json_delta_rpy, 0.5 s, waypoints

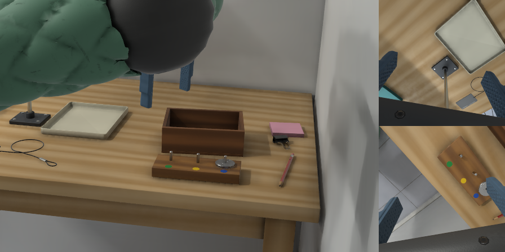R 769 -28 187, 0 10 -99, 88 47 4, 110. L 756 466 289, 0 0 -100, 0 -100 0, 110. Camera 278 -1059 536, 44 83 -34, 89 -45 3

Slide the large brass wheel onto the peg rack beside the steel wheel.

{"right": {"position": {"x": 94.9, "y": 112.6, "z": -52.2}, "rotation": {"roll": 2.6, "pitch": 2.0, "yaw": -33.8}, "grip": 0.52}, "left": {"position": {"x": -0.1, "y": -0.2, "z": 0.2}, "rotation": {"roll": 0.0, "pitch": -0.1, "yaw": 0.0}}}
